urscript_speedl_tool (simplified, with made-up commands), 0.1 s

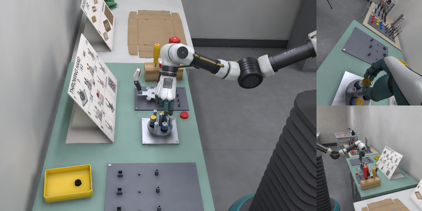R 91 871 971, 1 100 0, -15 1 -99, 16, tips 15 31 124, 24 62 126, 7 62 125, -10 43 56, -22 42 51. Base. Camera 1013, 4 66 75, 100 -6 0

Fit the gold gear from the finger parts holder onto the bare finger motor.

speedl(in_tool([-0.026, 0.032, 0.093, 0.00, 0.00, 0.00]), a=5)
rq_move(254)
set_thumb([0.000, 0.000, 0.000])
set_index([0.000, 0.000, 0.000])
set_middle([0.000, 0.000, 0.000])
set_ring([0.000, 0.000, 0.000])
set_little([0.000, 0.000, 0.000])
set_base([0.000, 0.000, 0.00])
